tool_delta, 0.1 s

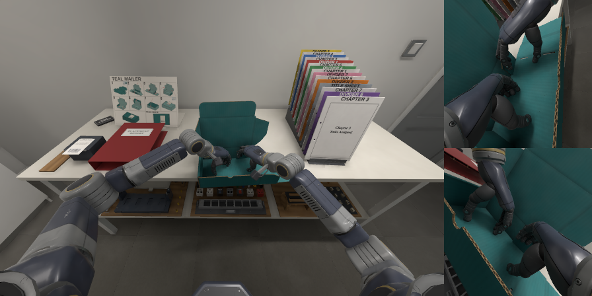R 101 496 468, -22 91 34, -48 -41 78, 60, tips 15 9 124, 21 84 125, 4 85 125, -12 84 122, -28 87 109. L -5 513 449, 1 100 0, -73 0 -68, 60, tips 20 -9 124, 21 -84 125, 4 -83 125, -12 -85 121, -28 -87 109. Base. Head 0 41. Camera 1330, 0 66 75, 100 0 0

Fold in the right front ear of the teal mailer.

R499500502500500500499t500500500i500500500m500499501r499501500l499499500 L496503515499500500499t495500501i500501500m500500500r500500500l500500500 B500500500
